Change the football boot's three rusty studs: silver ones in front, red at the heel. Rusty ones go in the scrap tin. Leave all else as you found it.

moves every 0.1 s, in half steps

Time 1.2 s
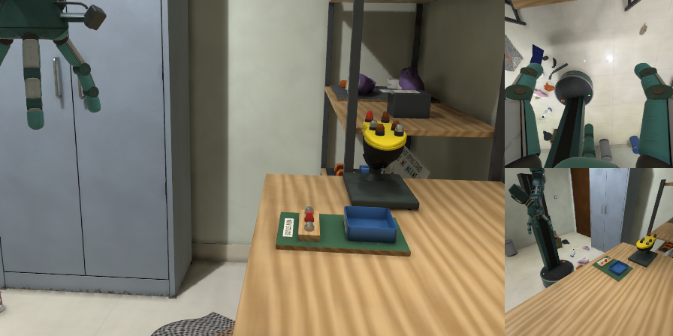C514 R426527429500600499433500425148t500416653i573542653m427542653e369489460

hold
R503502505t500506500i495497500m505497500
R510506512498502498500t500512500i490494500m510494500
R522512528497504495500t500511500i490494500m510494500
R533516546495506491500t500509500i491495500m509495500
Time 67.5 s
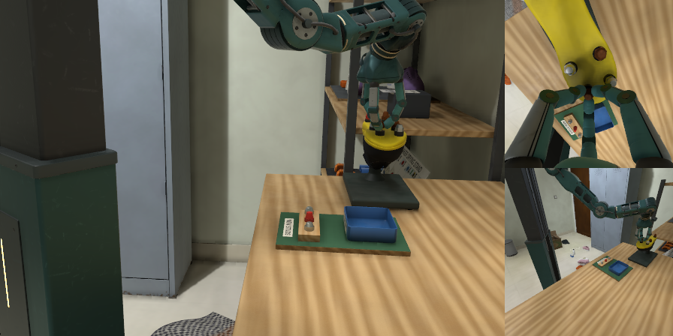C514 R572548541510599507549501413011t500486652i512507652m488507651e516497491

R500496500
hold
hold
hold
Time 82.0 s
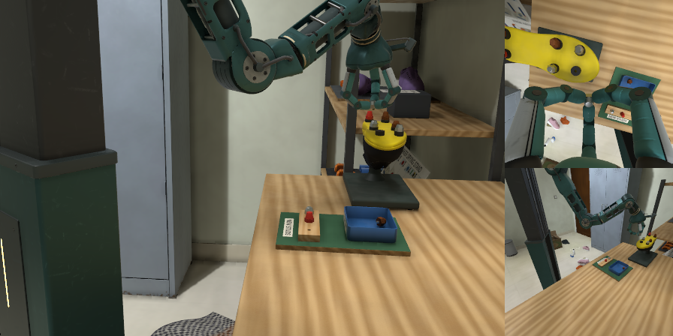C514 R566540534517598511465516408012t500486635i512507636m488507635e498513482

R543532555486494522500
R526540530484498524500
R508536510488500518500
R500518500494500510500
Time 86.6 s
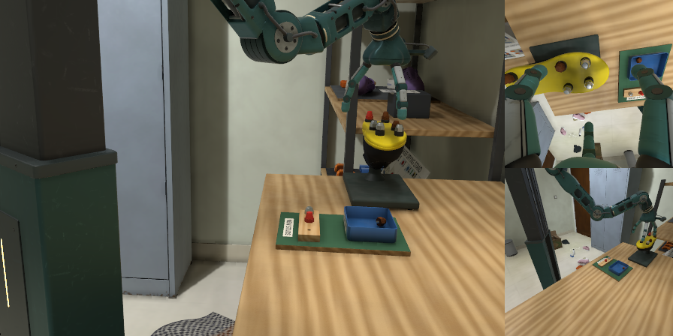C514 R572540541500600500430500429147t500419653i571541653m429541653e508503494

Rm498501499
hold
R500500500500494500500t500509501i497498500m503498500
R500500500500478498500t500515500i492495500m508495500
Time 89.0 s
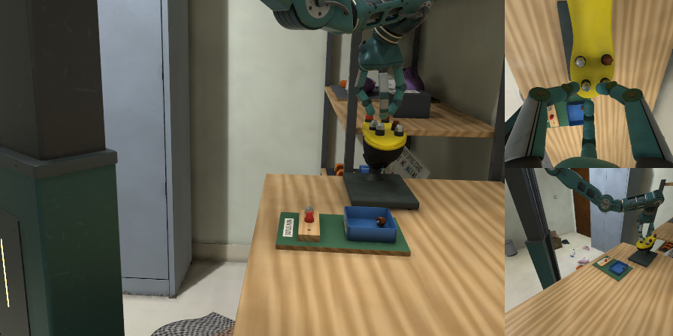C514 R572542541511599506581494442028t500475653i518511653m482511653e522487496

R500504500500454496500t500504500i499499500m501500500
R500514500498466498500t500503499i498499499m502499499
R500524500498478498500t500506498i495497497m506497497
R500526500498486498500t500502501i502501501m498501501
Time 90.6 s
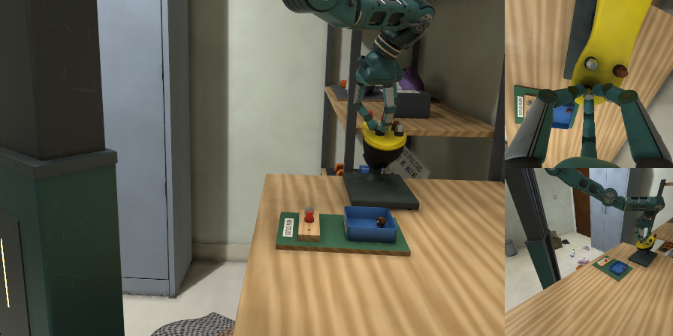C514 R572549541512599508593492465016t500483653i513508653m486508653e525480499

R502502500506556504500i495497500m501500500
R502502500510594508500t500506498i496498498m505497497
R498502498514612510500t500511496i492495495m511494494
R498500500514616510500t500515494i488493492m515491491
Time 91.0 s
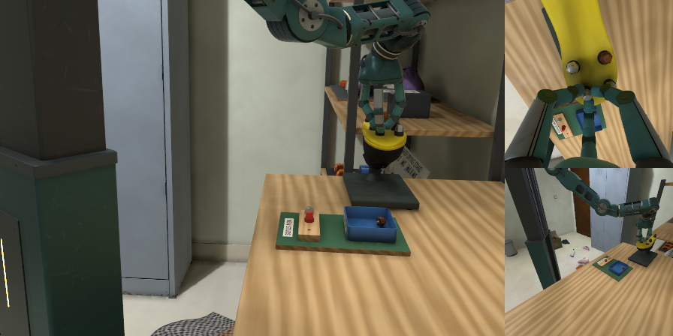C514 R572549541511599507554500416014t500483653i511506652m486508653e519493493

R496500500514616508500m515491491
R496500502514616508500i489493493
R496500502514616508500t500512494i490494494m514491492
R498500504514616508500m514491492
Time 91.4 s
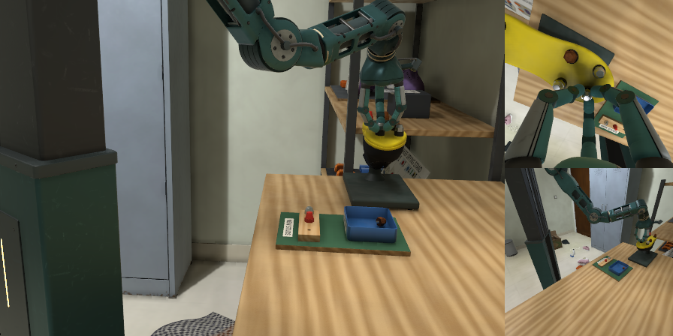C514 R572550541510599507476510404013t500483653i510506652m487508653e507506488

R498500504514616506500t500513494m514490492
R500498506512602504500m514490492
R500498508508560502500i491494494m514490492
R502498508504522500500i491494494m514490491
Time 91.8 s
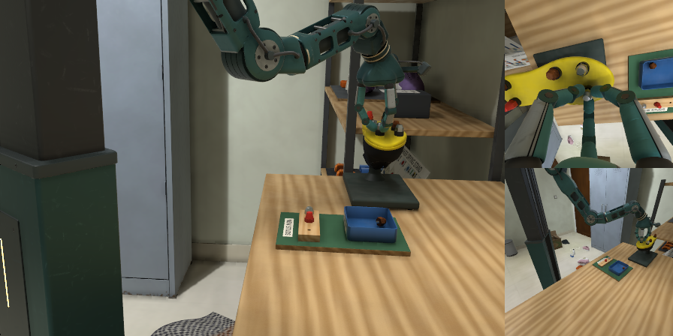C514 R572550541511599508427513433013t500484653i511506651m487508653e500510488

Ri490494494m514490491
Rm514489492
Rt500508496i494496497m509493495
Rt500502499i498499499m502498499
R502496506498496498500t500499500i501500500m499500500
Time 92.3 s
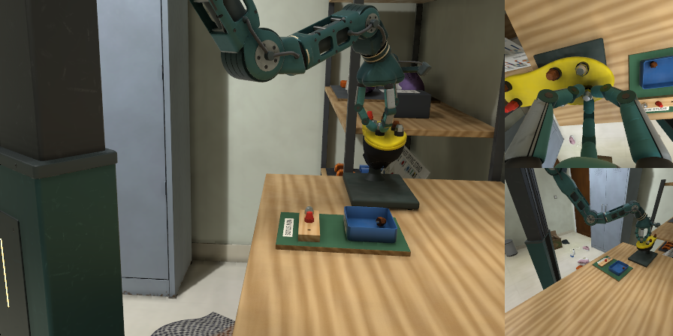C514 R572550541511599508427514433014t500483653i511506651m486508653e499510488

Rt500499500i501501500m499501500
R502498504498484498500t500498500i501501500m499501500
R502500502494448496500t500497500i501501500m498501500
R500500500490414494500t500496500i501501499m497502500
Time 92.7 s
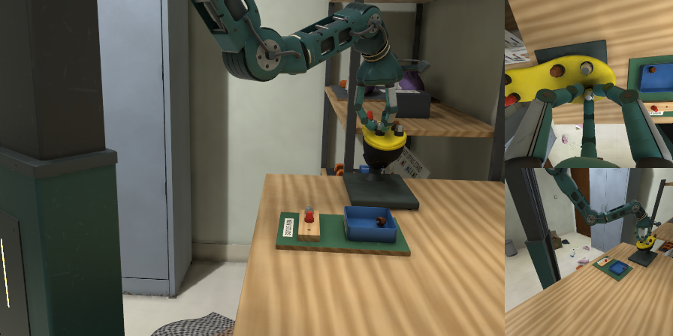C514 R572549541511599508438513422019t500481653i514508652m484509653e501510488

R500500500488398492500
R502500500488396492500m499501500
R502500500488396492500t500500499i501501500
R502498500490396492500t500501499
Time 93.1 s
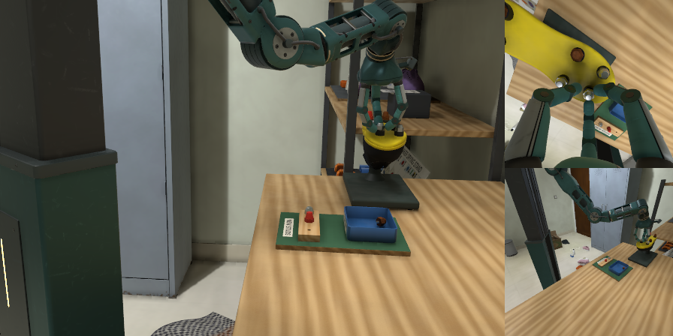C514 R572549541511599507506507400023t500478653i515509651m482510653e509504488

R500498500490396492500i502501501m501500499
R500498500490408494500t500501500
R500498500494444496500
hold
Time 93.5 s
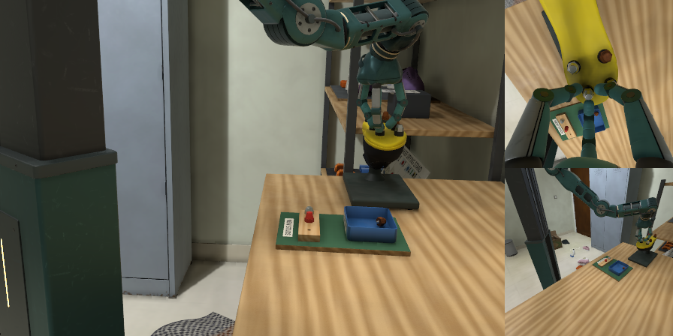C514 R572549541511599508562500421023t500479653i517510652m483510652e518494492

hold
hold
R502500500t500504500i497498500m503498500
R502502500500502500500t500505500i496498500m504498500
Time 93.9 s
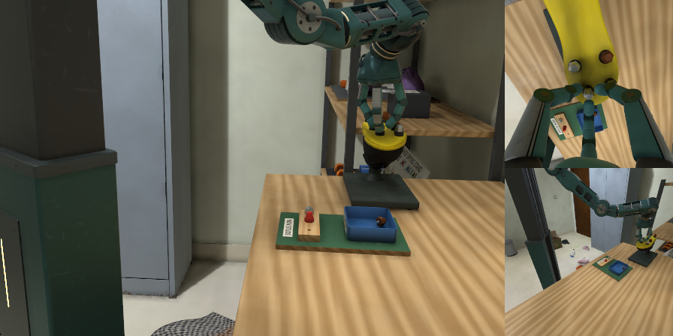C514 R572549541511599508562499422022t500480653i517510652m483510652e518494492

R502502500500504500500t500505500
R500502500500510502500t500505500i496498500m504498500
R500500500504544504500t500500499i496498500m500500501
R500502500508580506500t500500499i496498500
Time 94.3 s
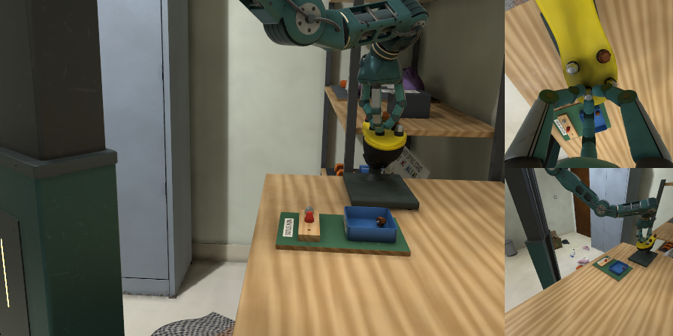C514 R572549541511599507552501414014t500484653i512507653m486508653e516496491

R500502500512600506500t500502499i499500500m502499499
R498500500512602506500t500507498i495497497m507496496
R498500500512604508500t500511496i490494494m513493493
R498500500512604508500t500514494i487492492m516491491
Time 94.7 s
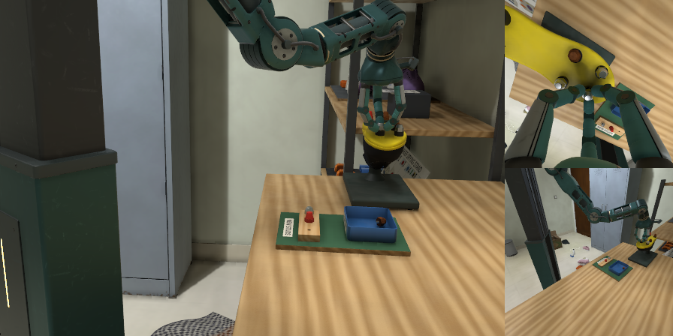C514 R572549541511599507483509402013t500485653i511506652m486508653e506506488

R498500502512604508500
R498500502512598506500
R500498502508564504500
Rt500511495
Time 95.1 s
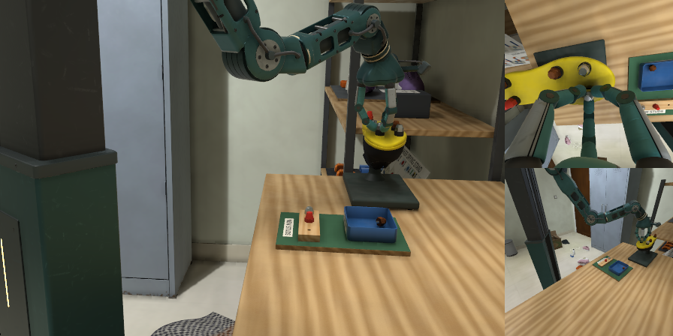C514 R572549541511599508428514432012t500486653i511506652m486508652e500510489

hold
hold
Rt500506497i494496496m508495496
R500498502500496500500t500501500i499500500m501500500
Rt500499500i501500500m499500500
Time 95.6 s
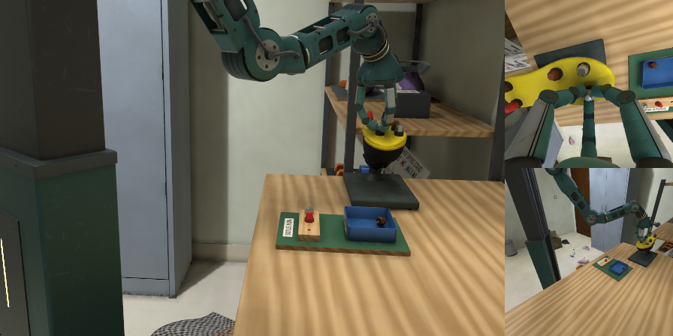C514 R572549541511599508427513433013t500485653i511507652m486508653e499510489

R500498502500488500500t500498500i501501500m499501500
R500498502494452496500t500498499i501501499m498501499
R500500500490412494500t500497499i502501499m498501499
R500500500488390492500t500496500i503502500m497502500
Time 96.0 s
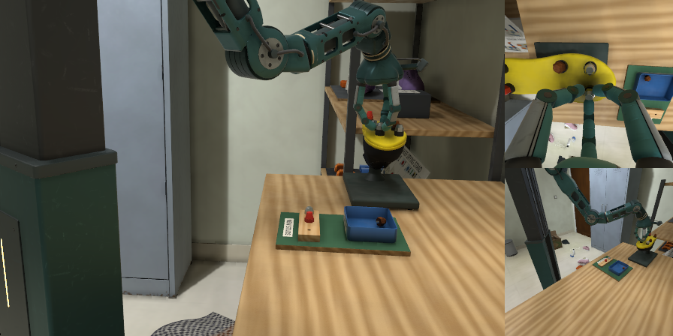C514 R572549541511599507452512413018t500483652i514508652m484509652e502509488

R500500500488386492500i503502500m498501500
R502500500488384492500i501501500
R502500500488384492500i501501500
R502500500488384490500
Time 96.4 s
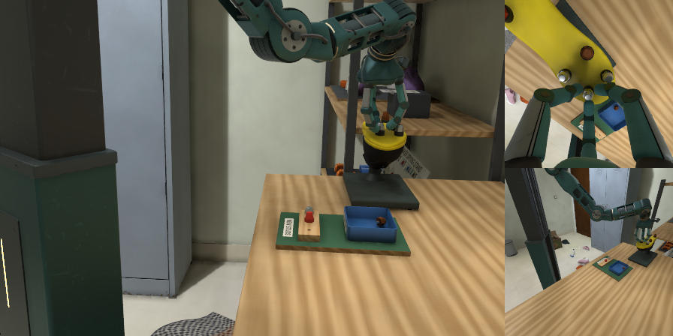C514 R572549541511599508531504405023t500480653i516509652m482510652e513500490

R500500500488384490500
R500498500486386492500
R500498502486394492500
R500498502492428496500
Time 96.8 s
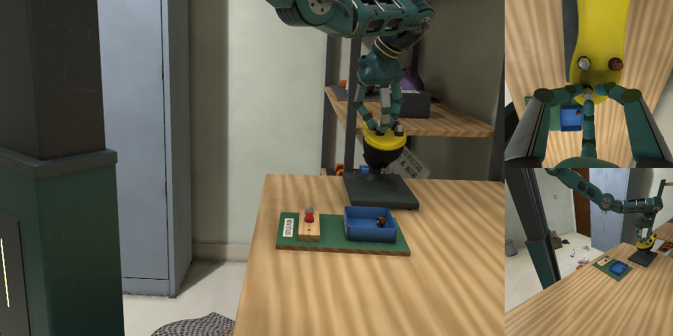C514 R572549541512599508589493455023t500480653i517510652m482510652e524484497

R498500500
hold
hold
hold
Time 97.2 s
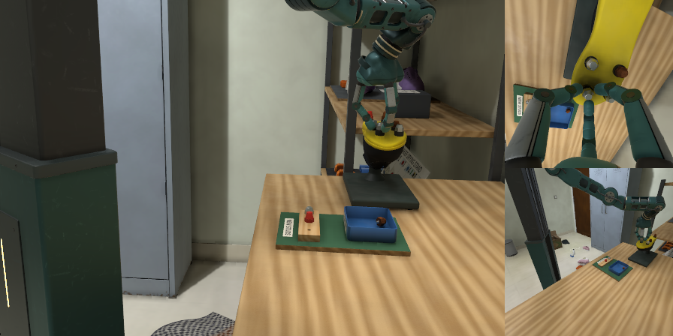C514 R572549541511599508594492468023t500480653i517510652m482510652e525480499

Rt500503500i499499500m502499500
R500502500500502500500t500506500i496498500m504498500
R500502500500504500500
R500502500502512500500t500506500i496498500m504497500
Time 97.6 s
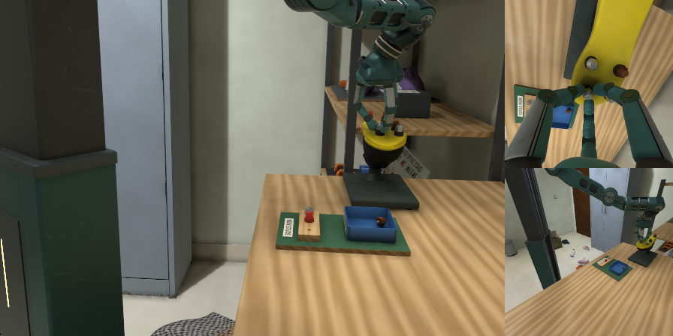C514 R572549541511599508594492466017t500484653i514508652m485509653e525480499

R502500500506548502500t500500499i496498500m504497500
R502500500510586506500i498499500m504497500
R502502498512610508500t500506498i497498498m504498498
R500502500514616510500t500511496i492495495m508495495
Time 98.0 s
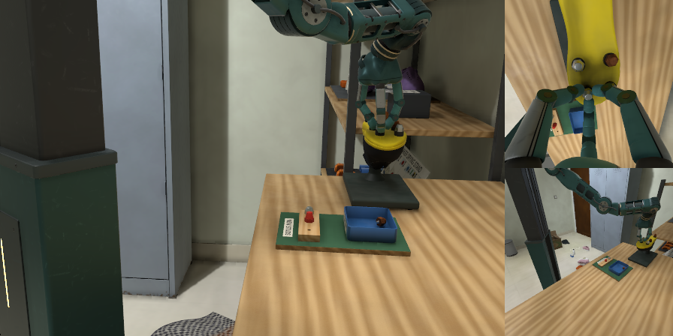C514 R572549541512599507566498425015t500483653i513507653m487508653e519493493

R498502500514616508500t500515494i488493493m512492492
R500500500514616508500i488493493m513492492
R500500500514616508500
R500500500514616508500
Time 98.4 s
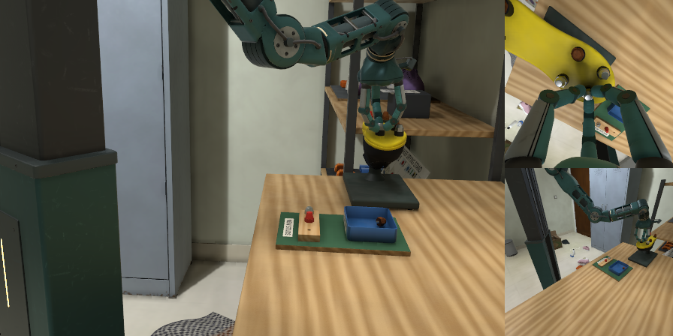C514 R572550541511599507490508401012t500485653i511507652m487507652e507506488

R500500500514616508500
R500500502514608508500
R500498502510570504500
R502498502504528500500
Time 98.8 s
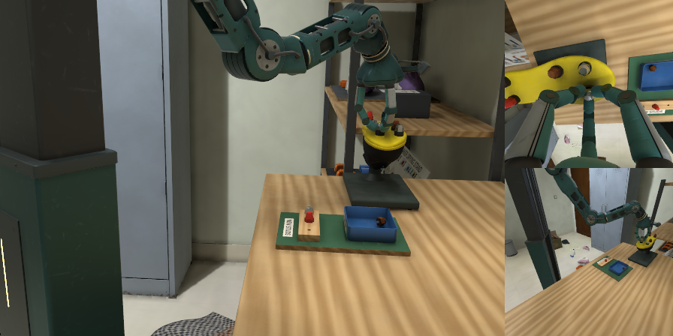C514 R572550541511599508428514432011t500485653i511506651m487507652e499510488

hold
Rt500512494i491494495m511492493
Rt500509496i493495497m509493495
Rt500503499i497498499m503498499
R500498502500498500500t500499500i501500500m499500500
